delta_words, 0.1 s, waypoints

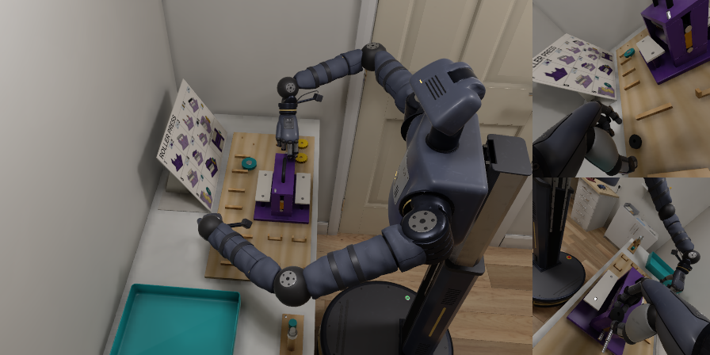R 84 1180 1215, 1 100 0, 0 0 -100, 19, tips 14 29 125, 24 63 126, 6 62 126, -10 43 56, -22 41 51. L -161 1277 921, 0 100 1, 17 1 -99, 42, tips 15 -7 124, 15 -84 125, 6 -44 74, -10 -40 66, -22 -39 60. Base. Camera 2147, 0 73 68, 100 0 0

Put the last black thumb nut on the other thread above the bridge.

R down 2 close 14t501513497i498492498m500495498r500499500l500500500 L right 1 down 2 close 11t500491500i500508500m500500500r500500500l500500500 B500500500
